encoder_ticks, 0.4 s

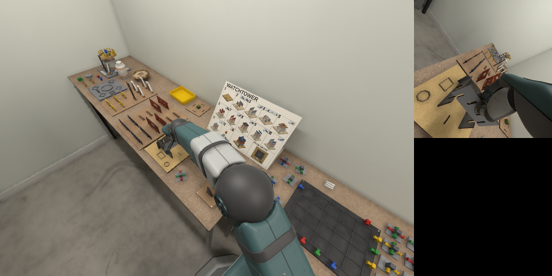R joints -81 50 70 17 -22, 169 733 116, 24 10 -97, -15 99 6, 0, tips 15 40 123, 24 52 125, 6 52 125. Torso joints 643. Base. Head 52 50. Camera -13 234 732, 39 51 -77, 79 -61 0
1122,2615,2844,2246,1803,0,15,40,123,24,52,125,6,52,125,643,0,0,2048,2644,2618

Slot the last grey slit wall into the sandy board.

1123,2616,2856,2227,1804,0,22,81,97,17,27,110,4,32,113,643,0,0,2048,2642,2618
